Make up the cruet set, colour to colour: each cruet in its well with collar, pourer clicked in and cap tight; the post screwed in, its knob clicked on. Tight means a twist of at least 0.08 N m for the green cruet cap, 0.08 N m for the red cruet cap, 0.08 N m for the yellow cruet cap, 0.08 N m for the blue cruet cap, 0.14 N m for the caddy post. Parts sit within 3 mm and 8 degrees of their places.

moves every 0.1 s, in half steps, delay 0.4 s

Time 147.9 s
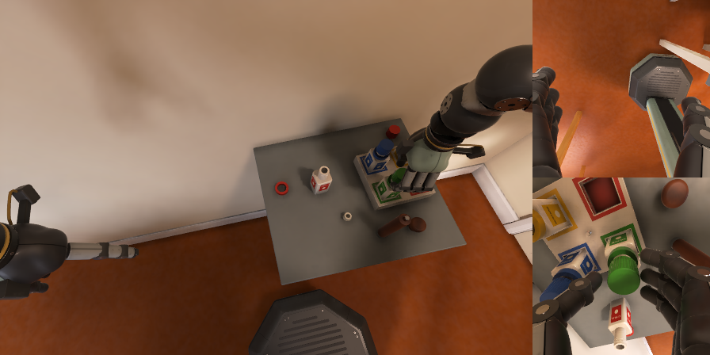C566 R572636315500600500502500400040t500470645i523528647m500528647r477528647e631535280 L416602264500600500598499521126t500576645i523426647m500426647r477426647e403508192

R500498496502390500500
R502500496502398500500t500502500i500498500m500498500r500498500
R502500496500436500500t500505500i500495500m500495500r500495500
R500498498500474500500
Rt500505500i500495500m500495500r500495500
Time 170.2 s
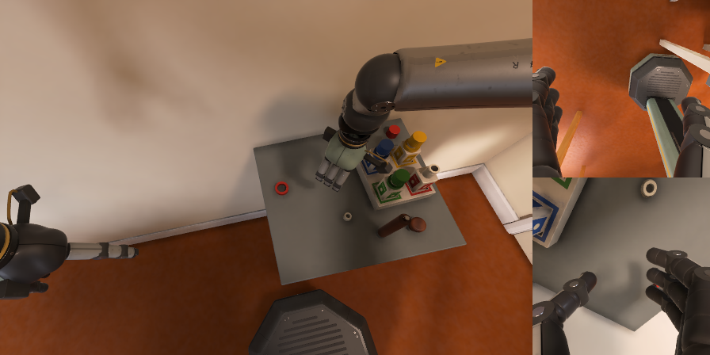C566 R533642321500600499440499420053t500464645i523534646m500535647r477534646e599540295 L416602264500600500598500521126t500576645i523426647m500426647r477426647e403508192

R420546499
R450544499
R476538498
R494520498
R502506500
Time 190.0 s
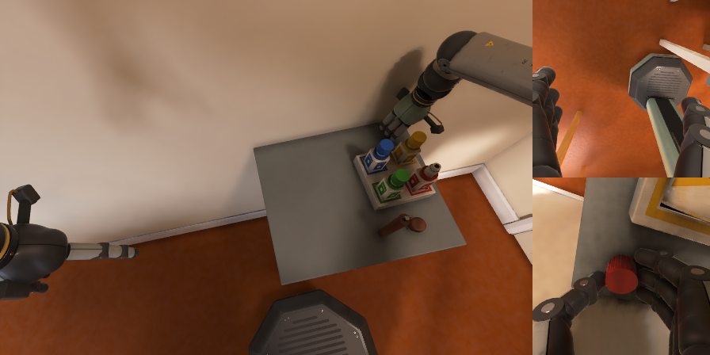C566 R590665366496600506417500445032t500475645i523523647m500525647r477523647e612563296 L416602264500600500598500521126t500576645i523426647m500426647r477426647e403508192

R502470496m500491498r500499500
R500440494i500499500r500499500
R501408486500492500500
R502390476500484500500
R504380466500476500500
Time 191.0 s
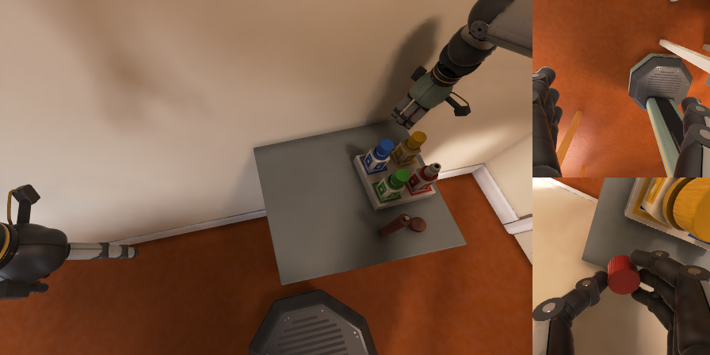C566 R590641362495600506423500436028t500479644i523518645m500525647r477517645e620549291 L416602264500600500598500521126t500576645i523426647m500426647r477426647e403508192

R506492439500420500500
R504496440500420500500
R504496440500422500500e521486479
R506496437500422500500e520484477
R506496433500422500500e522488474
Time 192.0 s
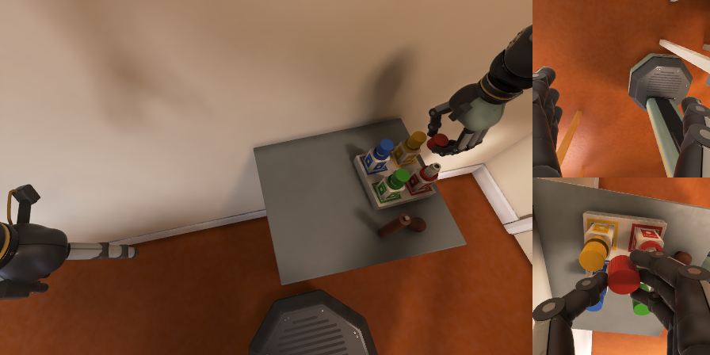C566 R593626330493600497547501412028t500479644i523518645m500525647r477517645e639535273 L416602264500600500598499521126t500576645i523426647m500426647r477426647e403508192

R500498498
hold
hold
hold
R500500498
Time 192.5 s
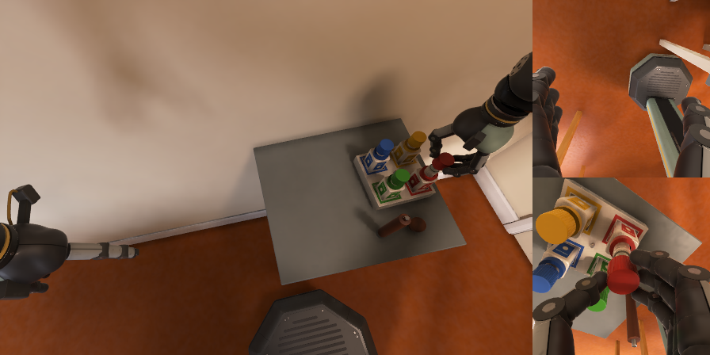C566 R593628320495600495573500431028t500478644i523518645m500524647r477517645e643536270 L416602264500600500598500521126t500576645i523426647m500426647r477426647e403508192

R502504500
R502508500
R502510498
R500508498
R500508498
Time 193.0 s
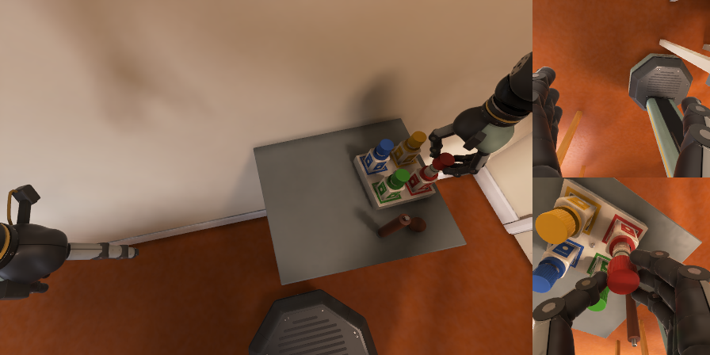C566 R594628320495600495573500431028t500478644i523518645m500524647r477517645e643536270 L416602264500600500598500521126t500576645i523426647m500426647r477426647e403508192

R500508498
R500510498
R500510498
R502508498
R502508498
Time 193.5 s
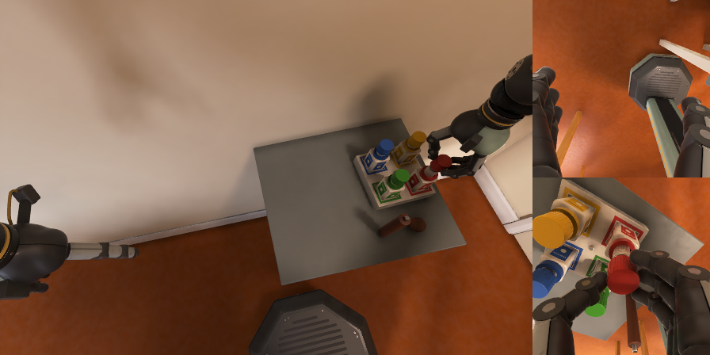C566 R594630320495600494573499431028t500478644i523518645m500524647r477517645e643537270 L416602264500600500598500521126t500576645i523426647m500426647r477426647e403508192

R500508498
R500508498
R500508498
R500506498
hold
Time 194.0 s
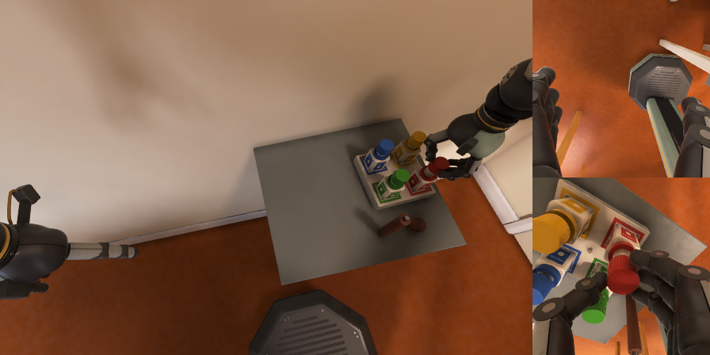C566 R594633320495600494573500431028t500478644i523518645m500524647r477517645e643538271 L416602264500600500598500521126t500576645i523426647m500426647r477426647e403508192

R500500498
hold
hold
R502500498500546500500e508504495
R504500498500592500500
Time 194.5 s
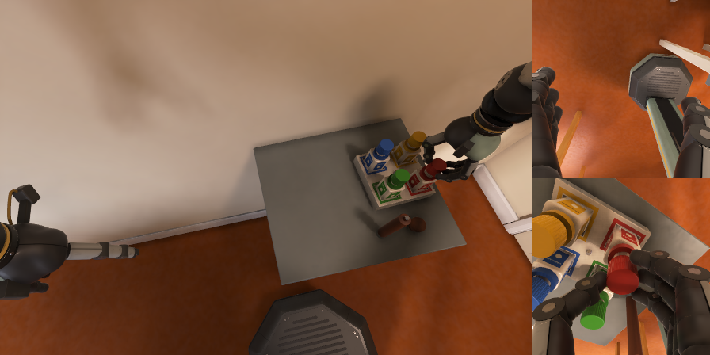C566 R594635320495600494573499431028t500477645i523518645m500524646r477517645e643539271 L416602264500600500598500521126t500576645i523426647m500426647r477426647e403508192

R504500498500608502500
R504500498500610502500e515516489
R504500498498610500500
R502500498498612500500
R502500496500610500500e508512495
R502500496500608500500
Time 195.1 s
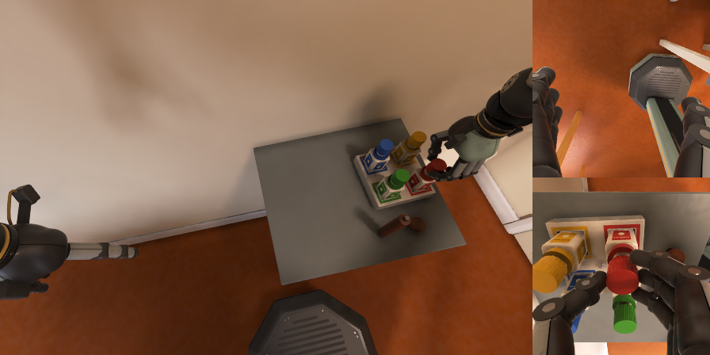C566 R594636320493600498517500402028t500477645i523518645m500524646r477517645e646542269 L416602264500600500598500521126t500576645i523426647m500426647r477426647e403508192

R502500496500610500500
R502500496500612500500e496500504
R502500496500612500500
R500500496498610502500
R500500494498610502500e485498515
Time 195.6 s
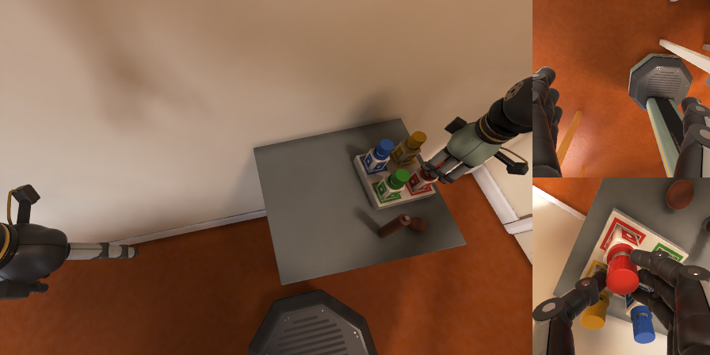C566 R594636320495600505424499434028t500477645i523518645m500524646r477517645e649545267 L416602264500600500598500521126t500576645i523426647m500426647r477426647e403508192

R500500496500610500500
R500500496500610500500
R498500496498610500500e481498519
R498500498498610500500e475484520
R498500498500610500500e477478516
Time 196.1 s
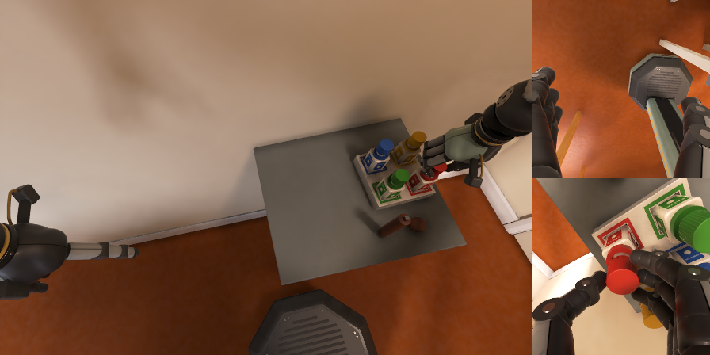C566 R595636320501600507405499533028t500477645i523518645m500524646r477517645e648545269 L416602264500600500598500521126t500576645i523426647m500426647r477426647e403508192

R498500498500610500500
R500500498500604500500
R500500498498564500500
R500500498500522500500
hold
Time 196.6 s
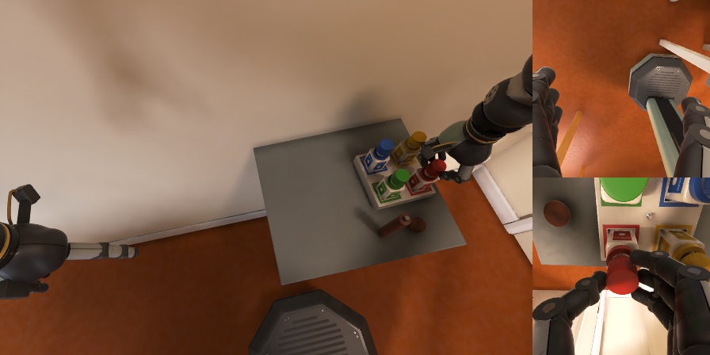C566 R594636319506600503469499595028t500477645i523518645m500524646r477517645e643543273 L416602264500600500598500521126t500576645i523426647m500426647r477426647e403508192

hold
R502500498500500502500t500505499m500493498
R502500498500502502500t500502500m500498500
R502498498501504508500t500499500m500501500
R502500498501496514500i500501500r500501500
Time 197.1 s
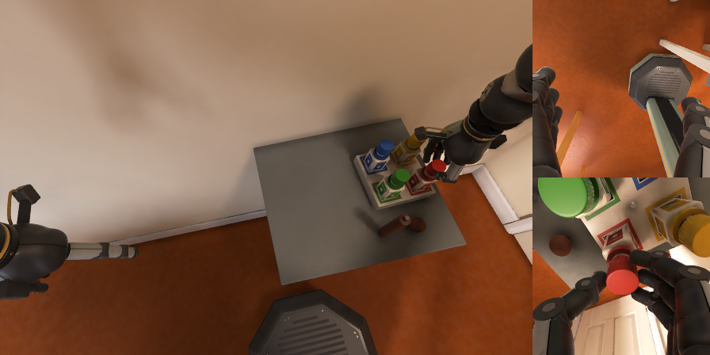C566 R594636319507600500518499598028t500477645i523518645m500524646r477517645e642544275 L416602264500600500598500521126t500576645i523426647m500426647r477426647e403508192

R504500498501456510500t500499500i500502500r500502500e515502485
R504498498500416504500t500498500m500501500
R500498498500398500500t500497500i500504500m500503500r500504500
R500498500500394500500t500495500i500507501m500505500r500507501e492490505
R502498500502394500500t500495500i500507501r500508501
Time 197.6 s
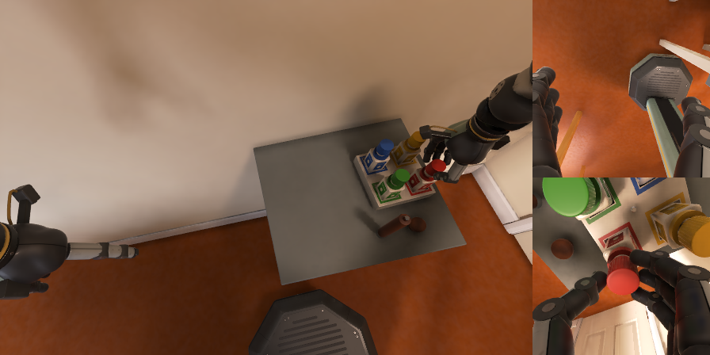C566 R594636319502600500518500598031t500477645i523518645m500525647r477517645e645545272 L416602264500600500598499521126t500576645i523426647m500426647r477426647e403508192

R502498500502394500500i500506501m500502500
R502498498500392500500e494488502
R502498500500392500500m500498500r500502500
R500498500502394500500
R500500500502394500500i500501500e492488503
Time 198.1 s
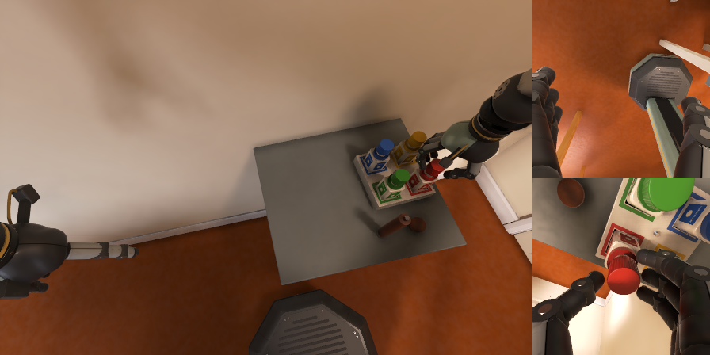C566 R594636319500600500427500568040t500472645i523525646m500530647r477525646e646543271 L416602264500600500598500521126t500576645i523426647m500426647r477426647e403508192

R500498500502392500500
R498498500502392500500
R498498500502392498500e490488505
R500498500502394498500
R500498498500394500500e496502504
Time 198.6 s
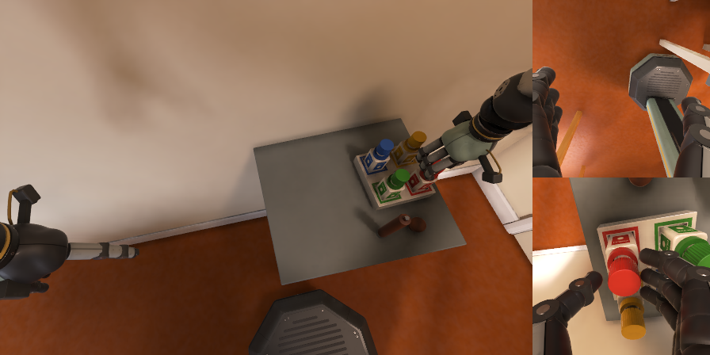C566 R595636320500600500403500475040t500470645i523527646m500528647r477527646e645541271 L416602264500600500598500521126t500576645i523426647m500426647r477426647e403508192

R498498498500394500500
R498500498502394500500
R500500498502394500500
R500498498502394500500
R498496498502392500500e498506504
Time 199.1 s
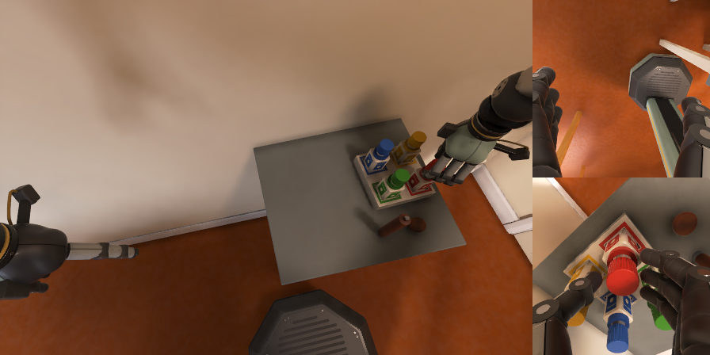C566 R594636320500600500470500405040t500470645i523528646m500528647r477528646e644539271 L416602264500600500598500521126t500576645i523426647m500426647r477426647e403508192

R498498496500392498500
R500500496500400500500t500502500i500499500m500498500r500499500
R500498498500438500500t500505500i500495500m500495500r500496500
R500498498502476500500m500495500
R500498498502494500500t500505500m500495500r500496500
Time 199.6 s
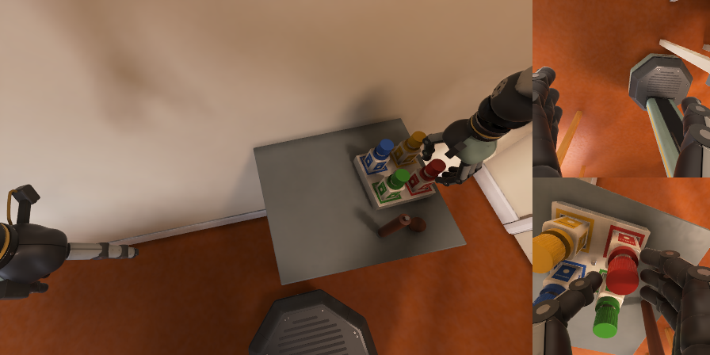C566 R594636320500600500565500424040t500470645i523528646m500528647r477528646e644539271 L416602264500600500598500521126t500576645i523426647m500426647r477426647e403508192

R502500498500498500500t500505500i500496500m500495500r500496500
R502500498500498500500t500501500i500501500m500499500r500501500
R500498498500504500500t500503499i500499500m500498499r500499500
R500498498500542500500t500506498i500498500m500496499r500499500e496498502
R502500498500584500500t500508497i500497499m500495498r500497499
